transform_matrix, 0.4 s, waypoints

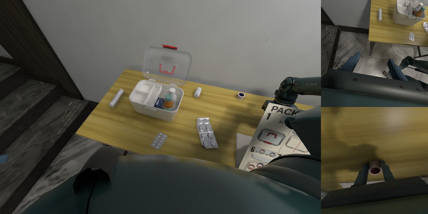R 269 -635 768, -25 12 -96, -47 -88 1, 37. L 377 350 988, 45 -45 -77, -71 -71 1, 80. Base. Head -19 51. Camera 101 -25 1348, 59 -21 -78, -33 -94 0
right matrix: 0.845 -0.474 -0.249 0.269 -0.458 -0.881 0.122 -0.635 -0.277 0.011 -0.961 0.768; gripper: 0.037
left matrix: 0.549 -0.707 0.446 0.377 -0.542 -0.707 -0.455 0.350 0.637 0.008 -0.771 0.988; gripper: 0.080
base: 0.000 0.000 0.000
head: -0.334 0.894

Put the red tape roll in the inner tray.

right matrix: 0.845 -0.474 -0.248 0.269 -0.459 -0.880 0.121 -0.633 -0.275 0.012 -0.961 0.784; gripper: 0.025
